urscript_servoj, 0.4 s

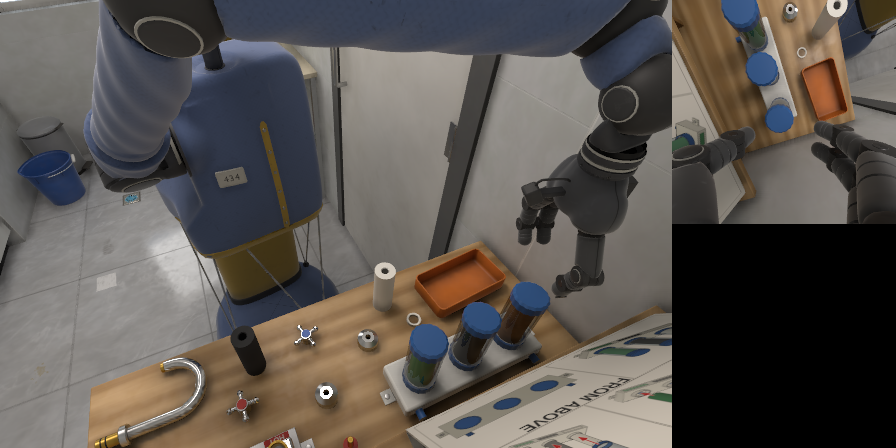R joints 135 -11 -114 72 -71 52 22, 722 289 1083, -1 2 -100, -88 48 2, 75, tips 0 -50 177, 15 48 178, -15 48 178. Torso joints 477. Base. Camera 879 -151 1530, -62 32 -71, 49 87 -4
servoj([2.3532, -0.1897, -1.9881, 1.2650, -1.2397, 0.9086, 0.3767])
rq_move(129)
set_thumb([0.000, -0.050, 0.177])
set_index([0.015, 0.048, 0.178])
set_middle([-0.015, 0.048, 0.178])
set_torso([0.477])
set_base([0.000, 0.000, 0.0000])

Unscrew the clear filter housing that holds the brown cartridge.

servoj([2.3637, -0.2185, -2.0355, 1.2435, -1.2220, 0.9333, 0.6177])
rq_move(128)
set_index([0.015, 0.049, 0.178])
set_middle([-0.015, 0.049, 0.178])
set_base([0.000, 0.000, 0.0005])
